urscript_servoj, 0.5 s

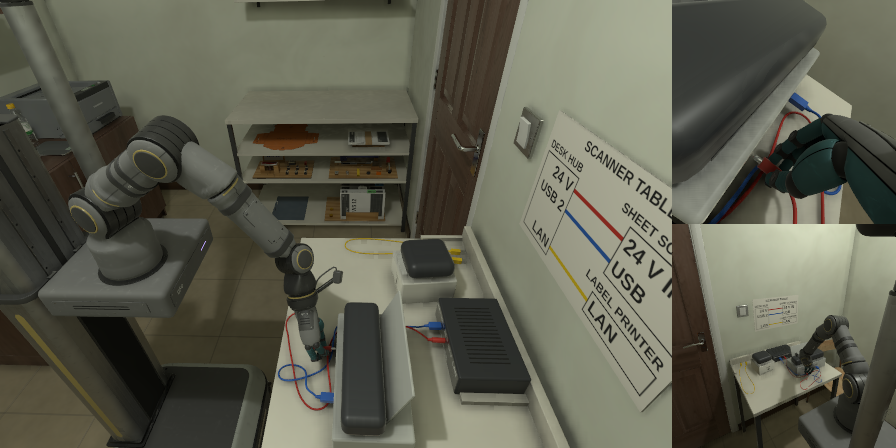R joints 20 46 13 104 108 -36 -31, 510 -131 814, 25 16 -95, -4 -98 -18, 6, tips 12 31 105, 20 49 106, 5 50 105. Torso joints 578. Base. Camera 573 -597 1494, -5 81 -59, 100 4 -2
servoj([0.3459, 0.8116, 0.2352, 1.8074, 1.8811, -0.6304, -0.5405])
rq_move(237)
set_thumb([0.012, 0.031, 0.105])
set_index([0.020, 0.049, 0.106])
set_middle([0.005, 0.050, 0.105])
set_torso([0.578])
set_base([0.000, 0.000, 0.0000])

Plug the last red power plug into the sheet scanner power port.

servoj([0.3495, 0.8283, 0.2424, 1.7732, 1.8947, -0.6411, -0.5648])
rq_move(255)
set_thumb([0.016, 0.053, 0.095])
set_index([0.018, 0.036, 0.101])
set_middle([0.005, 0.041, 0.100])
